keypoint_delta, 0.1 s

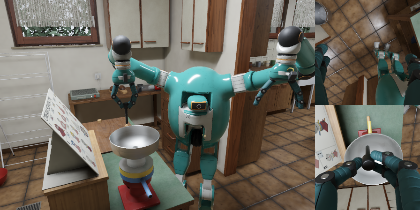R -135 270 816, 0 100 0, 95 0 32, 12, tips 0 -16 145, 12 13 147, -12 13 147. L 446 248 742, -1 100 0, -98 -1 21, 126, tips 0 75 145, 12 -74 147, -12 -74 147. Base. Camera 685, 0 32 95, 100 1 0

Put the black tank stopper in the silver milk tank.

R528515454513500500489500494t500510497i500493498m500493498 L500500500500501500500501500
